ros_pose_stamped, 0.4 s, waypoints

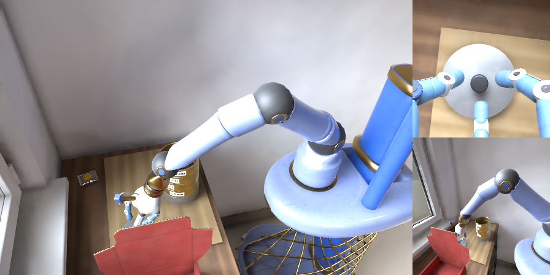R 658 43 96, 42 3 -91, -32 -93 -18, 40, tips 0 -30 146, 23 13 147, -23 13 146. Base. Camera 604 665 1005, -18 -71 -68, -97 22 2
pose: {position: {x: 0.6577, y: 0.0432, z: 0.0959}, orientation: {x: -0.960, y: 0.178, z: -0.208, w: 0.053}}
gripper: {position: 0.0398}
thumb: {thumb_x: 0.0000, thumb_y: -0.0304, thumb_z: 0.1463}
index: {index_x: 0.0231, index_y: 0.0134, index_z: 0.1466}
middle: {middle_x: -0.0231, middle_y: 0.0132, middle_z: 0.1462}
base: {forward: 0.0000, left: 0.0000, turn_left: 0.000}

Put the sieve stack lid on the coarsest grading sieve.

pose: {position: {x: 0.6585, y: 0.0447, z: 0.0481}, orientation: {x: -0.961, y: 0.179, z: -0.203, w: 0.054}}
gripper: {position: 0.0412}
thumb: {thumb_x: 0.0000, thumb_y: -0.0288, thumb_z: 0.1469}
index: {index_x: 0.0247, index_y: 0.0141, index_z: 0.1472}
middle: {middle_x: -0.0249, middle_y: 0.0139, middle_z: 0.1469}
